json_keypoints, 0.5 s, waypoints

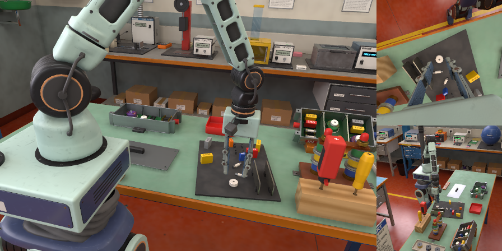R 275 -355 74, 0 0 -100, 1 100 0, 40. Base. Camera -426 -371 555, 87 20 -45, 24 -97 3
{"arm": {"points": [274.5, -354.6, 193.6, 274.8, -385.2, 73.7, 275.2, -324.7, 73.5]}, "base": [0.0, 0.0, 0.000]}

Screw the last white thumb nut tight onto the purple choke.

{"arm": {"points": [274.5, -354.6, 155.3, 274.8, -385.1, 35.3, 275.2, -324.7, 35.2]}, "base": [-0.2, -0.2, 0.000]}
